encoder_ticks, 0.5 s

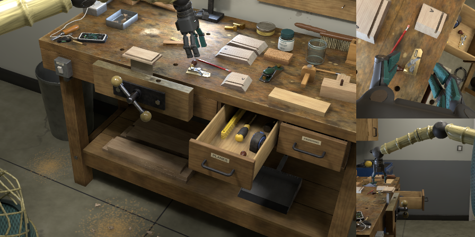R joints 106 -3 39 49 -60 -63 -101, 1024 20 1008, 25 -20 -95, -60 -80 1, 77. Torso joints 720. Camera 414 -1722 2025, 24 77 -59, 96 -29 1
3259,2010,2494,2605,1364,1332,898,77,720

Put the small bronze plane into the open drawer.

3247,2004,2490,2578,1363,1334,881,74,720
